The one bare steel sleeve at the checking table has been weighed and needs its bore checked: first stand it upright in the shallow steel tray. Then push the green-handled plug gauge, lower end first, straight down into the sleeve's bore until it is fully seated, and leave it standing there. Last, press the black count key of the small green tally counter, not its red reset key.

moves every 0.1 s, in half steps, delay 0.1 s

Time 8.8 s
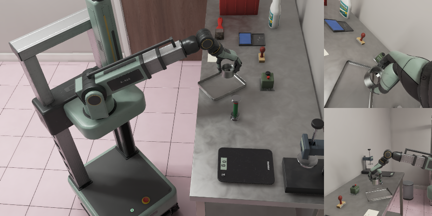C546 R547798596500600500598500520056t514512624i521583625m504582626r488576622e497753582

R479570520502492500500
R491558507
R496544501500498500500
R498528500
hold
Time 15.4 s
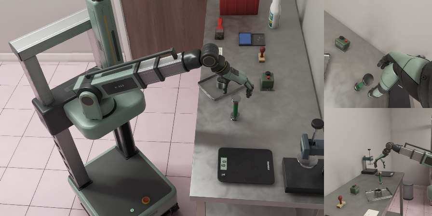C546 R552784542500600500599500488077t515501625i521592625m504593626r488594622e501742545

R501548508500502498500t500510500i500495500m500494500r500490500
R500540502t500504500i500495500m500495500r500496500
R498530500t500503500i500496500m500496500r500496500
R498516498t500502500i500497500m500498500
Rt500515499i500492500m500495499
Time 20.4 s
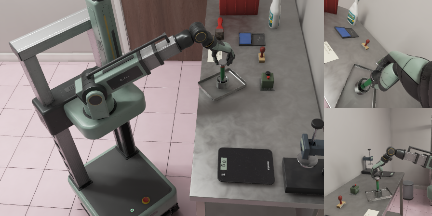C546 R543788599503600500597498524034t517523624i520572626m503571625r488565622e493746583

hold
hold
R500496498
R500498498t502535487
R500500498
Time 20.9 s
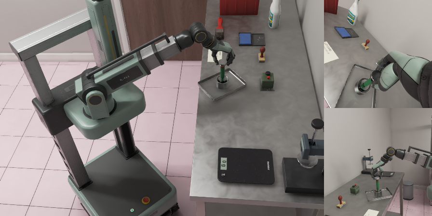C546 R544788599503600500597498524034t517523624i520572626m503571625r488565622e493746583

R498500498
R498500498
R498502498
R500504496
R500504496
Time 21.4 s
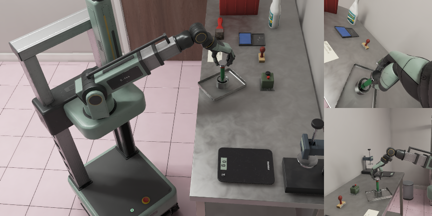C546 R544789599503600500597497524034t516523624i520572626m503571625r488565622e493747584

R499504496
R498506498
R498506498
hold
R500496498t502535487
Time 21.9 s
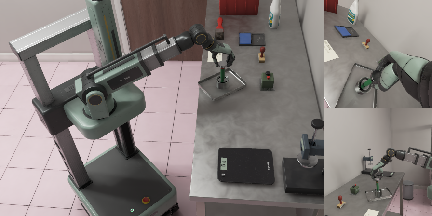C546 R544790599503600500597497524034t516523624i520572626m503571625r488565622e493748583

hold
hold
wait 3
Rt501532488i500478493m501491497
R499498496t500515497i500490498m501496499
Rt500499500i499500500m500500501
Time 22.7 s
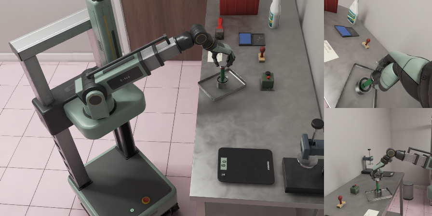C546 R544790599502600500597498524034t515523624i521572626m503572625r488565622e493748584

R498498498500502500500i499501500m500501500r500501500
hold
R498498498t500500499i500501500m500501499r500502500
Rt500499500i500502500m500502500r500503500
R499494496500502500500t501495500i500505500m500506500r500507500
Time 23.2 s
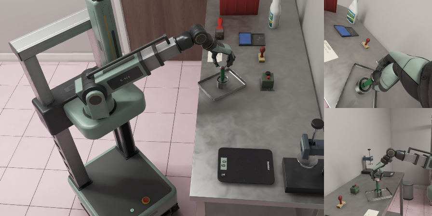C546 R544790599503600500597498523040t515520624i520575626m503574625r488567622e493748584

R500480496t500491500i501508499m500509500r500512500
R500466496t500490500i501509500m501510500r500513500
R503462494502500502500i501505500m501506500r500511500
R503468490501500504500t500497500m501502500
R501480492m500499500
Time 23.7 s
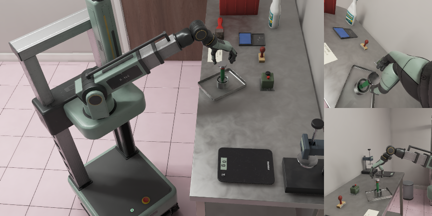C546 R544784599501600500597499523060t515510624i521584626m504584625r488583622e494743583

R501490494i500499500
hold
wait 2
Rt504503501i500504499m500501500
Rt529517499i501518497m500511501r500505500
Rt550541487i503537489m500534499r498520499
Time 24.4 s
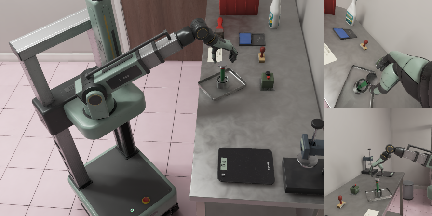C546 R544783598501600500597499523059t517511625i521585625m504584625r488584622e495742583

Rt551562469i504546480m500554488r497542490
Rt522572455i504538479m500555478r496546483
Rt492559459m500537478r497538479
Rt484534476i502509492r498518488
Rt494510492i499500500m500503496r499506495
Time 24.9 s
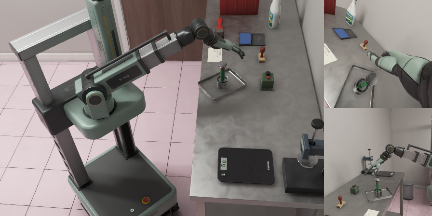C546 R544783598501600500597499523034t566596579i526638603m504650606r483638604e495742583

Rt497494505i494478517m500479515r500492507
Rt493479513i490446527m500431520r502455518
Rt480465512i493420521m501400489r505413499
Rt469456502i497430507m502416460r507412462
Rt471465495i501458497m501458455r505446447
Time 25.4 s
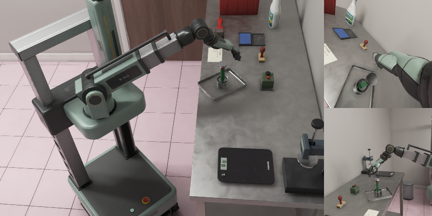C546 R544783598501600500597500523000t547577588i517576629m505566614r486573616e495742583

Rt479476493i501486497m501490476
Rt490488498i500496499
Rt496497497i500498500m501500494r500500496
R498500498t498498499m500500495
R498504498t499499498i500498499
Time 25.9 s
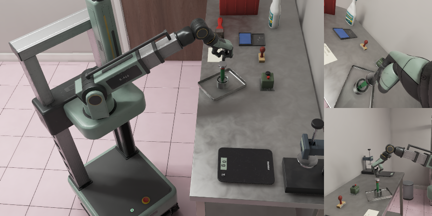C546 R544783598501600500597499523000t522545583i517549625m506544576r490541567e495742583

R498508498
R498510498
R498510498
R498510498
R498510498i500502501
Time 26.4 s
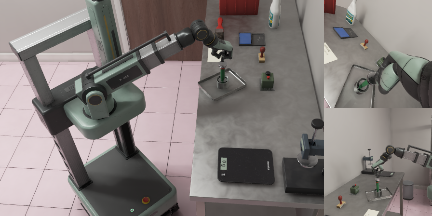C546 R544786598501600500597499523000t521543581i518546624m506544574r490541566e494744583

R498510498
R498510498
R500510496
R500512496
R500514496i499502501
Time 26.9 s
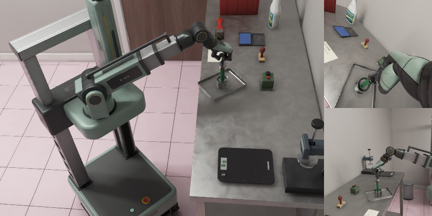C546 R544788599501600500597499523000t521544581i518546624m506544574r490541566e494746583

R498514498i499503501
R498514498
R498514498i499504501
R500516496
R499518496
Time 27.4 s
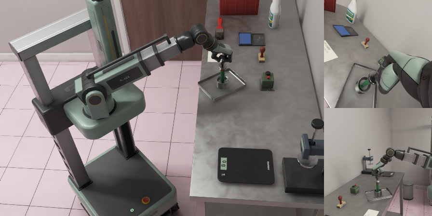C546 R544790599501600500597499523000t521544581i518546624m506544574r490541566e494747583

R499522496
R499526496
R499530496i499504501
R497532496
R502500498500500500500t500501500
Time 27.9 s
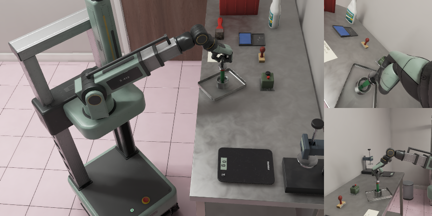C546 R544790599502600501597498522000t521543581i518544623m506544574r490541566e494748583

Ri499506502
hold
Ri498507502
Ri498508502
Ri498508502
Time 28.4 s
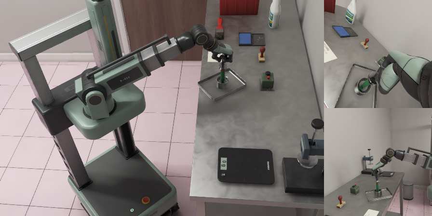C546 R545790599502600501597498522000t521544581i517546624m506544574r490541566e494748583

Ri498508502
Ri498509502
R500498496
R504486497i498509502
R512468498i498509502
R537464497i500502500
R567474494500502500500i500498500
R596492494i500497499
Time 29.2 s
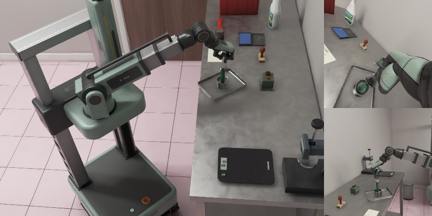C546 R549785599502600501597498522000t521544581i517550625m506544574r490541566e501743583

R612502494500502502500i500499500
R618508492500504502500
R618514492
R616518494500504500500
R614524494
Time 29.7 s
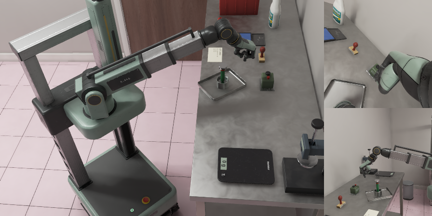C546 R575787598500600500598500520000t521544581i517547624m506544574r490541566e527743584

R603530495500504500500
R592538493
R567544496
R545550496500502500500
R522546499
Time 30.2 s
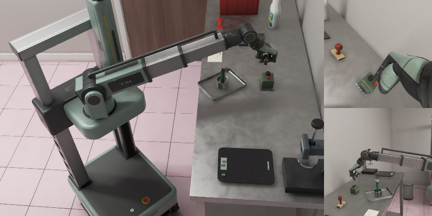C546 R597796597499600500598501518000t521544581i517547624m506544574r490541566e547751584

R508538497
R500522498
R498510498
hold
hold
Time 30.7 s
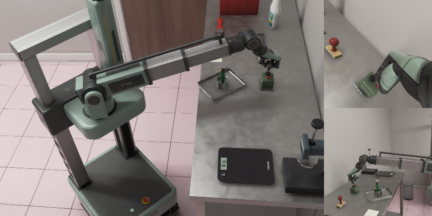C546 R599803597499600500598500517000t521544581i517547624m506544574r490541566e548756584

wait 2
R498502498
R496506498
R496510500
R496510500
R498510500
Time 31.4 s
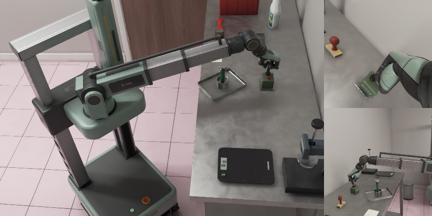C546 R598804597499600500598501517000t521544581i517547624m506544574r490541566e547757585

R498510498
R498510498
R498510498
R498510498
R500512498
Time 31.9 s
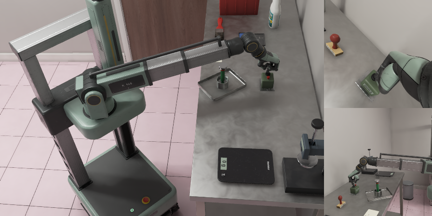C546 R598807598500600500598500517000t521544581i517547624m506544574r490541566e547760585

R500512498
R498516498
R500498498500500500500i500503501
R498498498
hold
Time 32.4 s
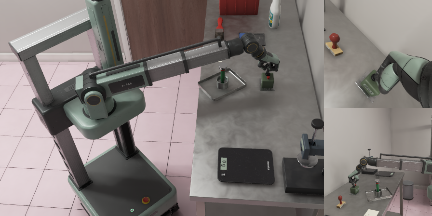C546 R598807598500600501599500517000t521544581i518546624m506544574r490541566e547760585

Ri499504501
hold
Ri499504501
R498496498
R498480498
R498456498i499505502
R498428498
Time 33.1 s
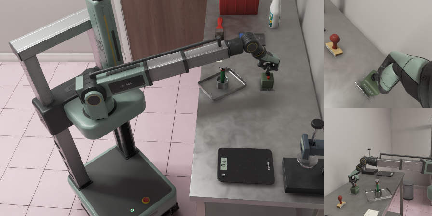C546 R598805598500600500599500517000t521544581i517547624m506544574r490541566e547757585

R499406496i500501500
R499398496
R500406498i500498499
R500426498i500498499
R500448498i500497499
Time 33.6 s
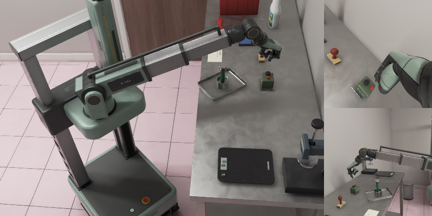C546 R598785597500600500599500517000t521544581i517548624m506544574r490541566e547739585

R498472498
hold
hold
hold
hold
Ri500502501
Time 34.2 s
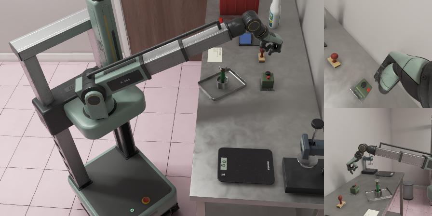C546 R598780598500600500599500517000t521544581i517546624m506544574r490541566e547736585

Rt500500502i499506502m500500501
Rt498497520i499521505m500501514r500499506
Rt496479539i500538504m499512534r499503529
Rt495455540i502547500m498542547r498531552
Rt496451524i505540495m498554536r498559549
Rt498465507i504525495m499546517r499558527
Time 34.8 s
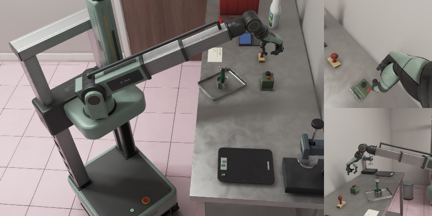C546 R598780598500600500599500517064t516507625i519595627m504577623r488565617e547736585

Rt499482499m500528503r499540504
Rt499491498m500513500r500518498
hold
hold
Rm500501500
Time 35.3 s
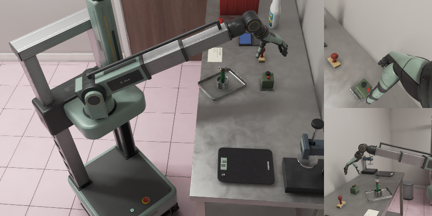C546 R598780598500600500599500517096t515488623i521603625m504606625r488607622e547736585

hold
hold
hold
hold
hold
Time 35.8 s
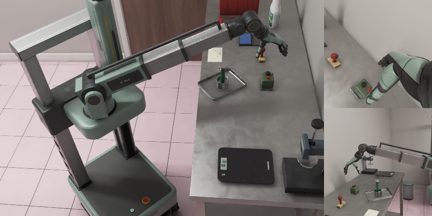C546 R598780598500600500599500517096t515488623i521604625m504606625r488607622e547736585

hold
hold
hold
hold
hold
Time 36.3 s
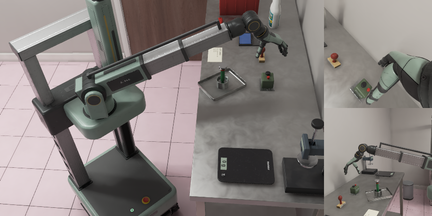C546 R598780598500600500599500517096t515488623i521604625m504606625r488607622e547736585

done
